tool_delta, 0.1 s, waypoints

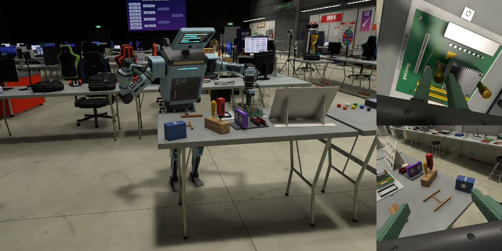R -316 255 2064, 74 36 -56, -54 -18 -82, 110. L 468 524 2182, 0 100 -1, 26 -1 -97, 25. Base. Camera 611, -1 30 95, 100 2 0

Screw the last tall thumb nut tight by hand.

R499500500500500500500 L500500500501499445500 B500500500
